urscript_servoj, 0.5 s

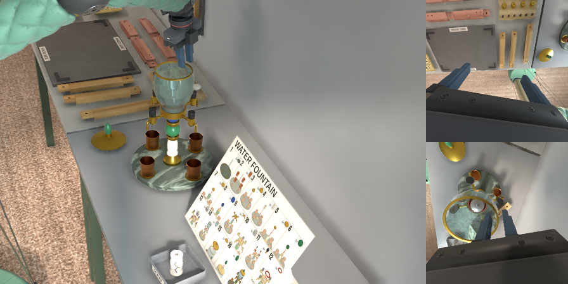R joints 125 12 -124 97 -60 56 116, 770 114 360, 12 11 -99, 72 67 16, 24. L joints -30 87 58 115 100 -116 25, 519 636 477, 0 0 -100, 0 -100 0, 110. Torso joints 719. Base. Camera 631 -1426 1185, 12 80 -58, 99 -11 5
servoj([2.1868, 0.2129, -2.1617, 1.6873, -1.0466, 0.9838, 2.0164]) # right
rq_move(200) # right
servoj([-0.5178, 1.5247, 1.0103, 2.0007, 1.7433, -2.0295, 0.4359]) # left
rq_move(0) # left
set_torso([0.719])
set_base([0.000, 0.000, 0.0000])

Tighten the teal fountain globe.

servoj([2.0665, 0.3030, -1.9551, 1.7169, -1.0756, 1.2216, 0.9539]) # right
rq_move(107) # right
servoj([-0.5178, 1.5226, 1.0103, 2.0007, 1.7416, -2.0299, 0.4342]) # left
